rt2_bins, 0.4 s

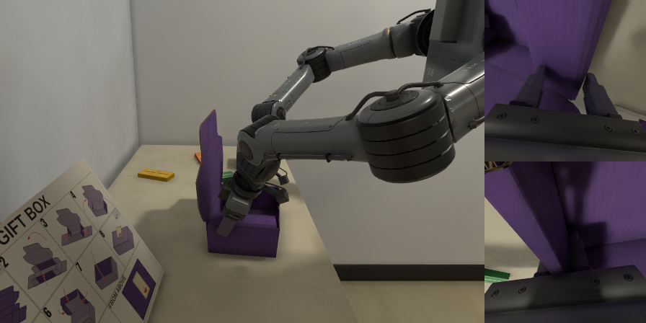R 547 -146 22, 38 -1 -92, 1 100 -1, 14. L 558 84 82, 35 -38 -86, 13 93 -36, 57. Base. Camera 466 879 510, 7 -94 -33, -100 -8 3

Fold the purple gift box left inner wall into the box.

0 128 128 128 128 128 128 225 128 129 103 180 123 149 130 128 128 128
